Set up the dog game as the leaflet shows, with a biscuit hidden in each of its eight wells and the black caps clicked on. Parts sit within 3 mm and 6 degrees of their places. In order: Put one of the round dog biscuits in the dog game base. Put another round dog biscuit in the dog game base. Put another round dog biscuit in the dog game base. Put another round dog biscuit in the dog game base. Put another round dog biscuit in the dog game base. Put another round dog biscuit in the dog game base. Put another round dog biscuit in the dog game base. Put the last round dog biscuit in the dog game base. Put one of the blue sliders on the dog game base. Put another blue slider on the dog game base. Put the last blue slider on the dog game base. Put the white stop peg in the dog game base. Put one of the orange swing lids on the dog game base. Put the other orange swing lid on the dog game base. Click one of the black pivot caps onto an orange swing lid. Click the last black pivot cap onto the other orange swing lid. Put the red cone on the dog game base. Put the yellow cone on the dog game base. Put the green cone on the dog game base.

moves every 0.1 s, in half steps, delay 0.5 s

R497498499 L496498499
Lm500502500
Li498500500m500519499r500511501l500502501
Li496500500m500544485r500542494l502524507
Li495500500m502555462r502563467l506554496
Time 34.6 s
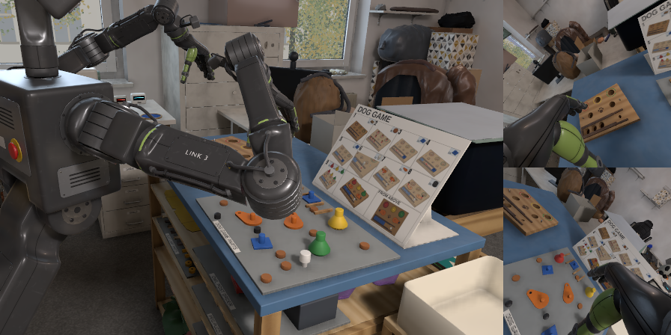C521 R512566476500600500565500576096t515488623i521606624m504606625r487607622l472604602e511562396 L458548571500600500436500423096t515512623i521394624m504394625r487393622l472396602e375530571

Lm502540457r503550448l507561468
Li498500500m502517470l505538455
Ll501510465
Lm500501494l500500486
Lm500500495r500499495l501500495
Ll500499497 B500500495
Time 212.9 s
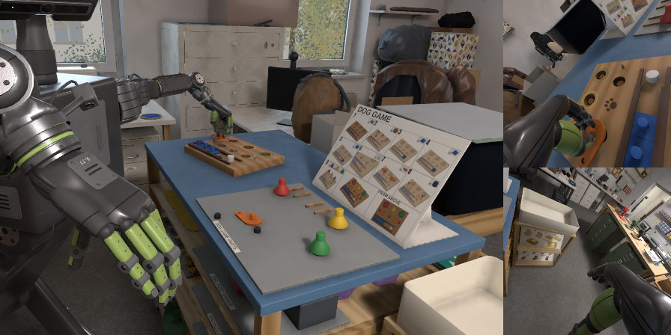C521 R469566342500600500597500475096t515488623i521606624m504606625r487607622l472604602e399563307 L472611630500600500400500496005t515465624i524444625m506444625r490457556l479458551e407562570

hold
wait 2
L503500497500506500500
L504504499500510500500
L504508499500508500500
L501508497
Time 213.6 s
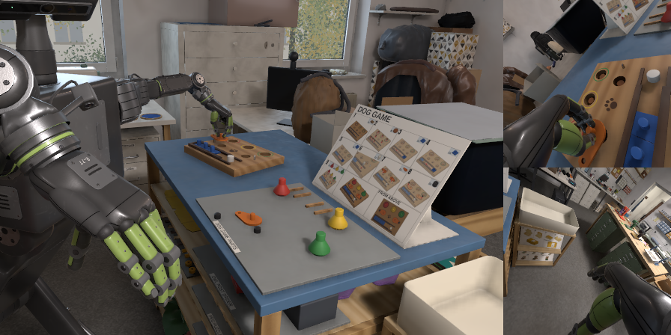C521 R469566342500600500597500475096t515488623i521606624m504606625r487607622l472604602e399563307 L472611630500600500400500495005t515465624i524444625m506444625r490457556l478458551e407562570

L499510498
L499512498
L499514498
L499512498
L499510498
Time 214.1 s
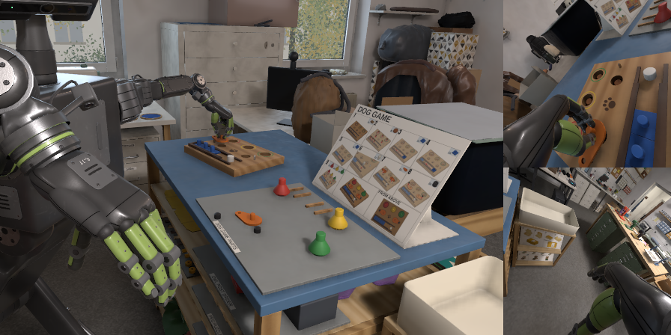C521 R469566342500600500597500475096t515488623i521606624m504606625r487607622l472604602e399563307 L473613630500600500400500501005t515465624i524444625m506444625r490457556l478458551e410562570

L501506497
hold
L501498497
hold
hold
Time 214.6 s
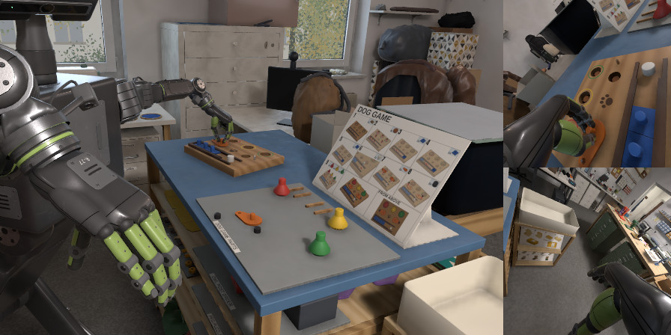C521 R469566342500600500597500475096t515488623i521606624m504606625r487607622l472604602e399563307 L473617630500600500400500501005t515465624i524444625m506444625r490457556l478458551e410564570

Lt499493498i499503499m500504498
Lt500498499i500501499m500501499
Lt500501500i500499500m500499500
Lt500503500i500497500m500497500
Lt500505500i500495500m500495500
Lt500506500i500492500m500491500r500501502l500502502
Lt500503500i500495500m500494500r500502506l501503503
Lr500501504l500501504
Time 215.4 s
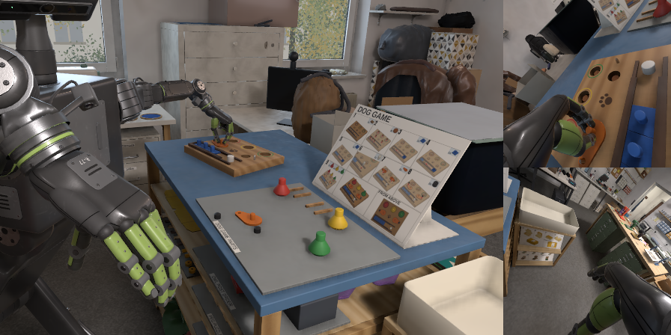C521 R469566342500600500597500475096t515488623i521606624m504606625r487607622l472604602e399563307 L473618630500600500400500501007t515466624i524443625m506444625r490457556l478458551e410564570

L501494497i500499500m500499500r500501503l500501503
L501480491r500500502
L504468478500504500500l500500502
L510472446500510500500r500500502l501500502
L519482412500516500500r500500502
